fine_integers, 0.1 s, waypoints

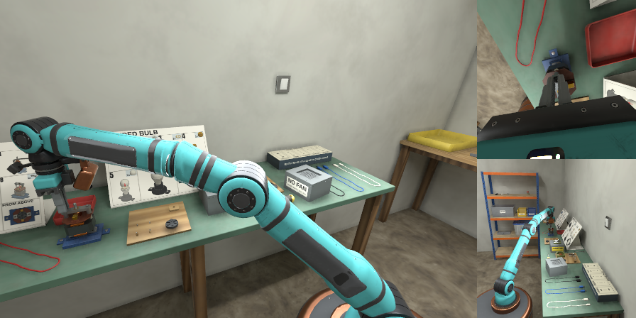R 817 633 123, 0 0 -100, 92 -40 0, 8. Camera 63 644 521, 66 -65 -39, -69 -72 2
81675,63265,12260,-26214,-17240,2,754

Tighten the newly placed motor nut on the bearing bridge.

81701,63247,12227,-26974,-16032,38,0
